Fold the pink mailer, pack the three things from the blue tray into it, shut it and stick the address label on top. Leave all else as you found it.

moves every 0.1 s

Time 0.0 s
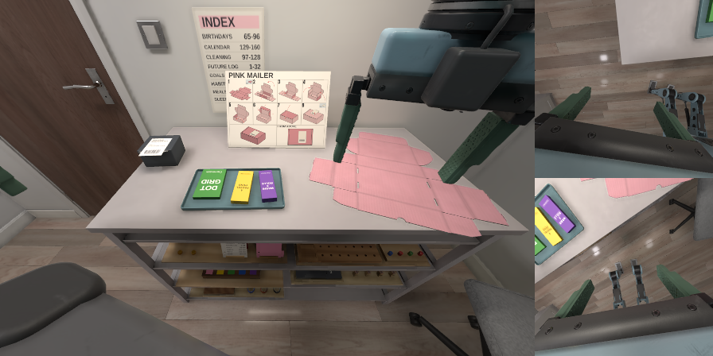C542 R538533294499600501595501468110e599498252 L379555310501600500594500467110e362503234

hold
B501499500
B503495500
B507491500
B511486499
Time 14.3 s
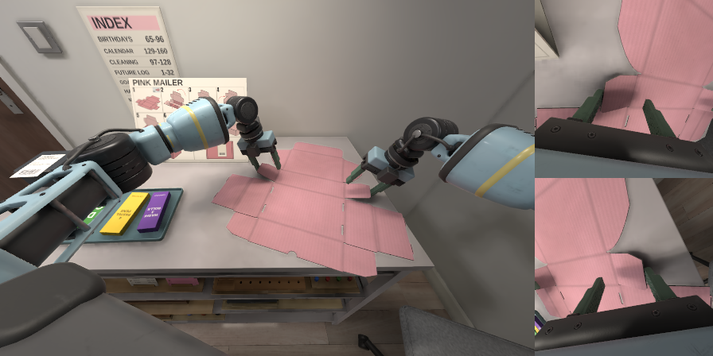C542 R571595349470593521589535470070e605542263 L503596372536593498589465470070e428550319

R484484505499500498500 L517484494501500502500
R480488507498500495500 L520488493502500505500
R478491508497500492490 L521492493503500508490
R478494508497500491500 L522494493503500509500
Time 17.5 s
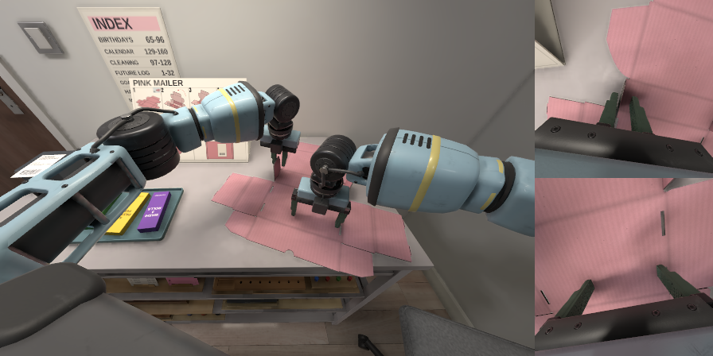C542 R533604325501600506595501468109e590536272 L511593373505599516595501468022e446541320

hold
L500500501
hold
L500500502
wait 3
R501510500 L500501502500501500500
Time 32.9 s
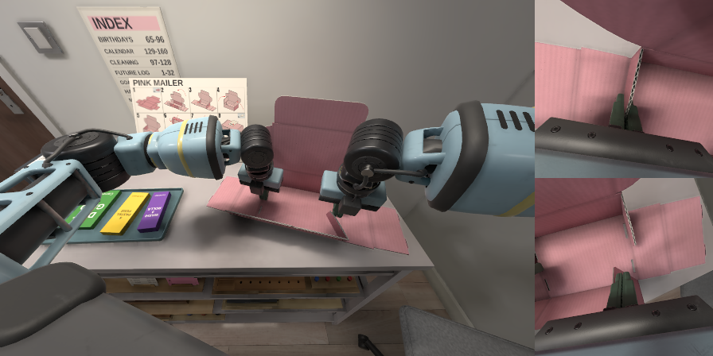C542 R544586318507597525596500473007e602520262 L499604344507598519595499470002e420549318

R518477500523500494540
R520491501525500493538
R519500500524500493500
R511502500515500496500
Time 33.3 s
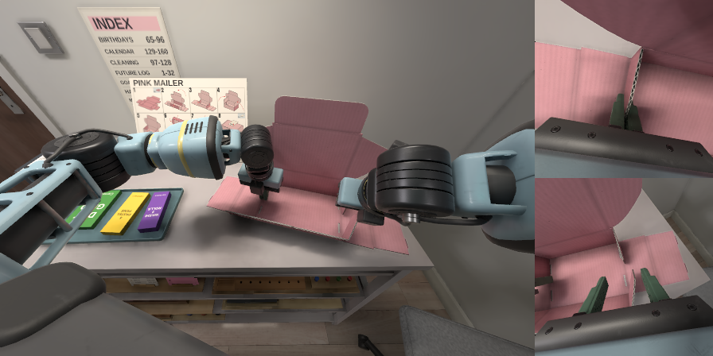C542 R552580318516581556596500473060e610516254 L499604344507598519595499470002e420549319

hold
hold
hold
hold
hold
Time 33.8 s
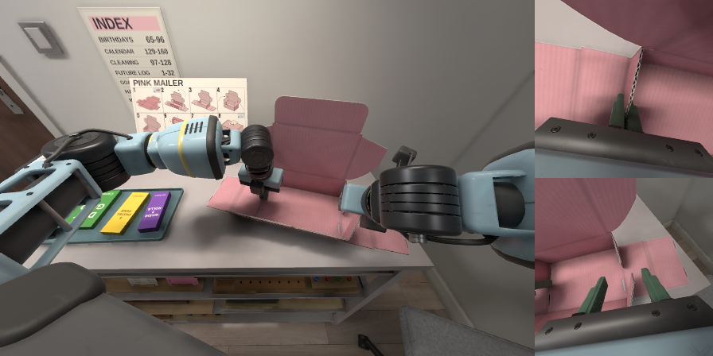C542 R552580318517578560596501472060e611517254 L499604344507598519595499470002e420549319

R501518502 L499508498497500503500
R501534504 L499505498495500503500
R501539506 L499502499493501504500
R500533508500500500490e495517510 L499500499493501504500
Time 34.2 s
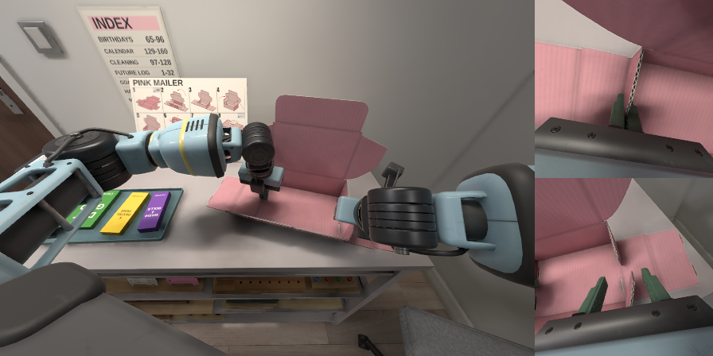C542 R553591319517578560596501472060e610523256 L499603344506599515595499470002e421548318

R500523512
R501514515500500500487
R502509517
R502508518500500500490
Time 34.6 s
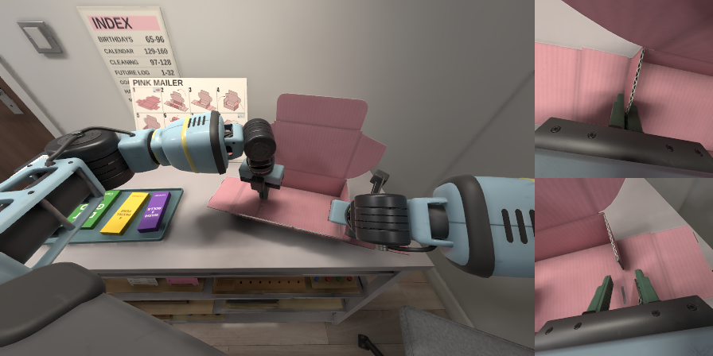C542 R553598325517578560596500472040e608527259 L499603344505599512595498470002e421548319

R501507517
R502510515500500500490
R500509512
R501509508501500499496
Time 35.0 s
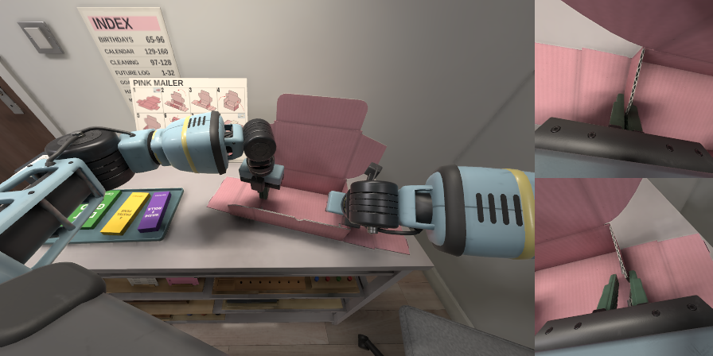C542 R553599331517579559596501472020e606529261 L499603344505599512595498470002e421548319

R500508504
hold
R501505499 L499503500499500502500
hold
hold
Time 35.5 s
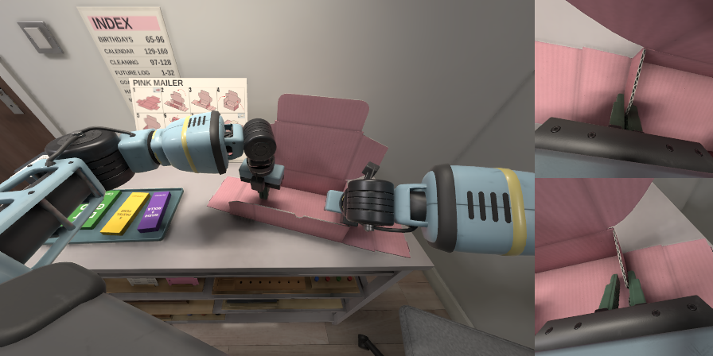C542 R553600333517579559596500472016e605529262 L499603344505599511595498470002e421548319

R501504499
R501503499502499500484
hold
hold
hold
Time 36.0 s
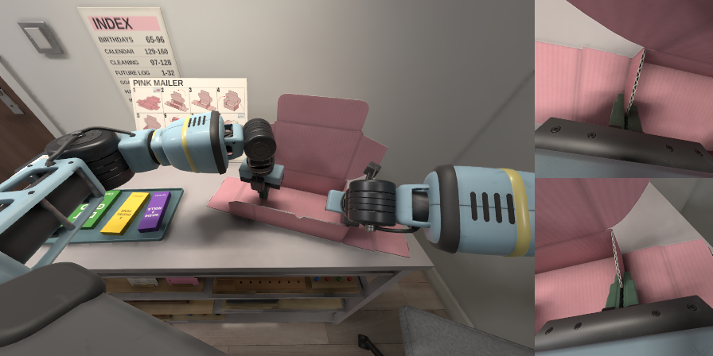C542 R554599333517579559596501472003e606529262 L499603344505599511595498470002e421548319

hold
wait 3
L499502500
R499506500 L499501500499500502522
L499500500
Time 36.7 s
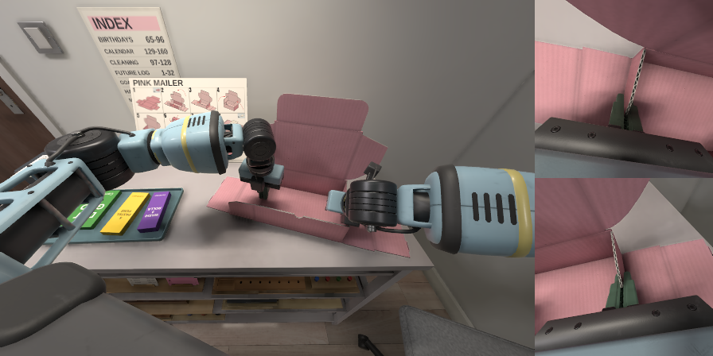C542 R554599332516579559596501472002e606529262 L498603344505599511595498470003e421548319

R499506500501500499500 L500499500500500502500
L502491503504499500500
R500507500 L502480504506498499500e497487500
L500465500505498499500e497480500
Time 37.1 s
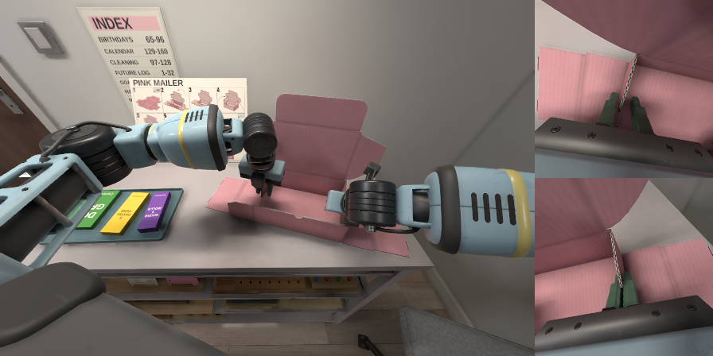C542 R553599332516579560596501472002e606529262 L499599344505599516596500471024e421545319

L497455493e494476499
L488456483
L479466474
L470481466498500500500
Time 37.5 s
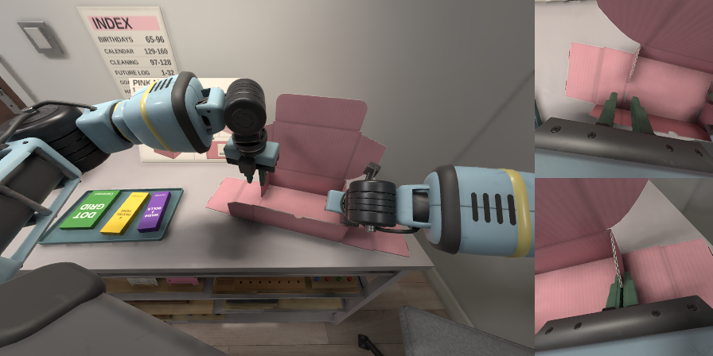C542 R553599332516579560596501473002e606529262 L492580336505598518596500472024e416537318

L465496461497500500476
L467510461497500501500
L473520466497500501500e472507489
L483532479e481512492
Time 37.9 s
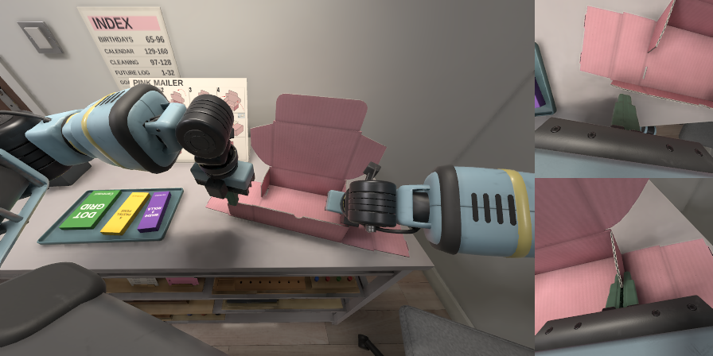C542 R553599332516578560596501473002e606529262 L480584320504599515596500472000e402538313

L492539492e491517496
L501531508e500514500
L507516520
L511506528
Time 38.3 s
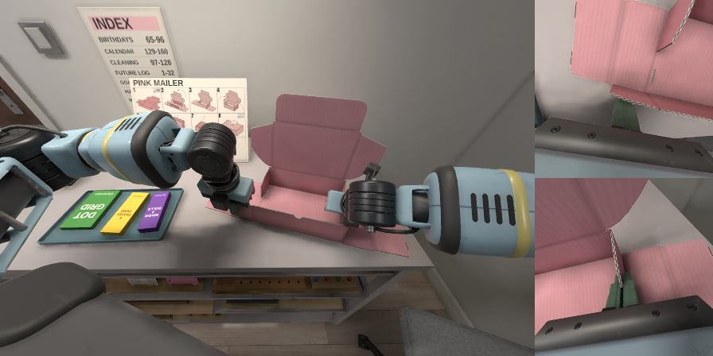C542 R553599332516578560596501472002e606529262 L480595325504599514596500472000e401544312

L514502530
L521500527
L527500522
L531500513
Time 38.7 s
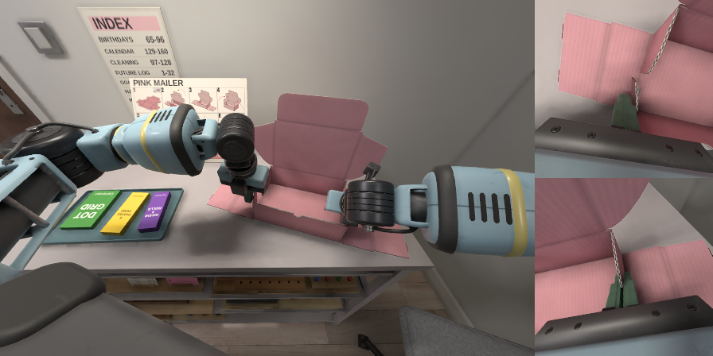C542 R553599333518578560596501471002e605529262 L490595335504599514596500472000e410544316

L533500504e532497509
L530500495
L526500489
L521500485
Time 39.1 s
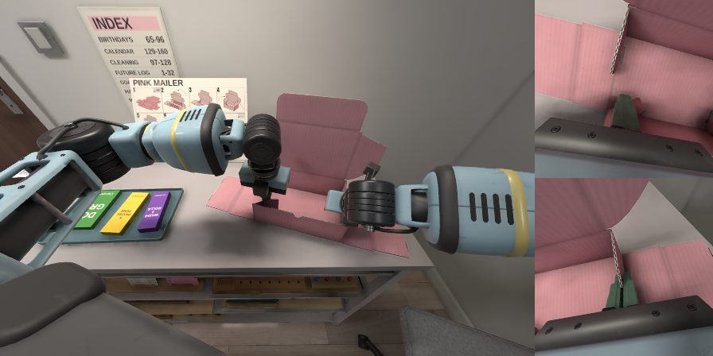C542 R553599333517578560596501472002e605529262 L502595332504599514596500472000e422544319

L516501483
L512501482496500502500
L509501482492500503500
L505501489493500502500
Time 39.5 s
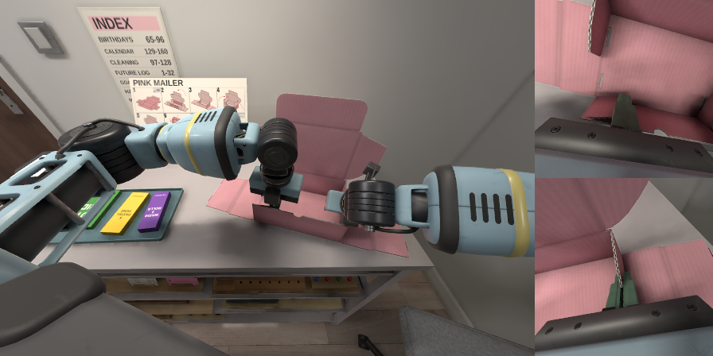C542 R553599333517578560596501472002e605529262 L506595324502600507596500472000e429544320

L500497499498500500500
L495478512505500495500
L489460521511500490500e471479496
L474461522512499486500
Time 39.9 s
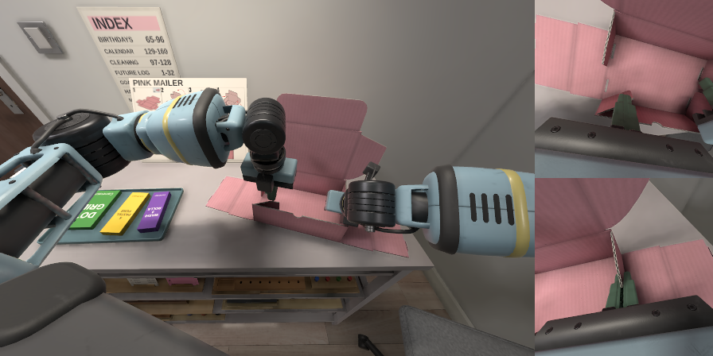C542 R553599333517578560596501472002e605529262 L503584330511598517596494472000e423540319

L459474518509498482500
L449488515508497480500
L444496514508497479500
L443502514508497480500
